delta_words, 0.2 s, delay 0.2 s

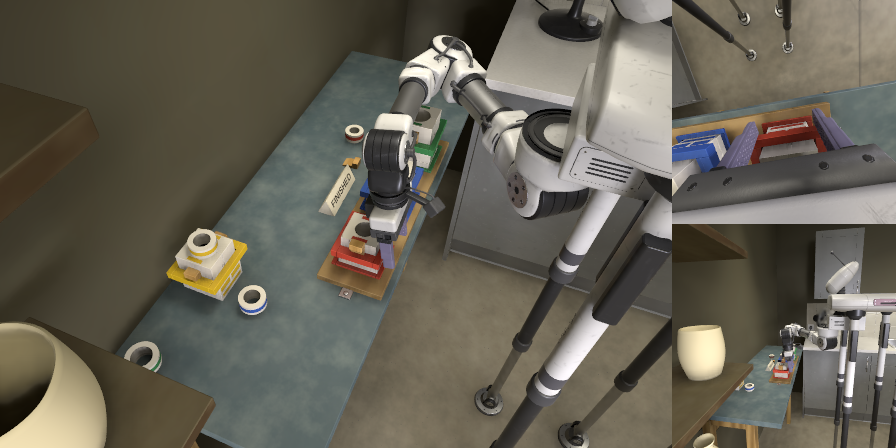R 109 754 627, 14 99 -6, -35 -1 -94, 76. Base. Camera 830, 0 74 67, 100 0 0

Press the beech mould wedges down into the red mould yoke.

R left 6 away 3 B500500500
